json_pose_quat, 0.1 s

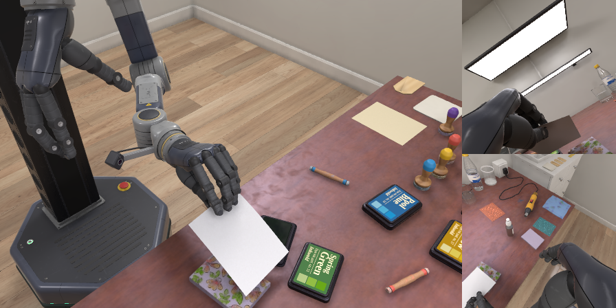R 557 -111 1051, 26 35 -90, 21 -93 -31, 96, tips 15 -12 123, 21 106 124, 4 106 125, -13 107 122, -28 104 102. L 661 5 866, 86 -11 -50, -51 0 -86, 0, tips 15 -38 125, 21 -51 126, 4 -50 125, -13 -47 122, -27 -49 109. Camera 1000 -292 1370, -55 52 -66, 70 72 -1
{"right": {"position": [0.557, -0.111, 1.051], "rotation": [0.170, -0.971, -0.081, -0.146], "gripper": 0.096, "thumb": [0.015, -0.012, 0.123], "index": [0.021, 0.106, 0.124], "middle": [0.004, 0.106, 0.125], "ring": [-0.013, 0.107, 0.122], "little": [-0.028, 0.104, 0.102]}, "left": {"position": [0.661, 0.005, 0.866], "rotation": [0.316, -0.593, 0.633, -0.385], "gripper": 0.000, "thumb": [0.015, -0.038, 0.125], "index": [0.021, -0.051, 0.126], "middle": [0.004, -0.050, 0.125], "ring": [-0.013, -0.047, 0.122], "little": [-0.027, -0.049, 0.109]}}

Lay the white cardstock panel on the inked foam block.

{"left": {"position": [0.665, -0.026, 0.847], "rotation": [0.338, -0.575, 0.624, -0.407], "thumb": [0.016, -0.049, 0.122], "index": [0.021, -0.044, 0.123], "middle": [0.004, -0.048, 0.125], "ring": [-0.013, -0.046, 0.122]}}
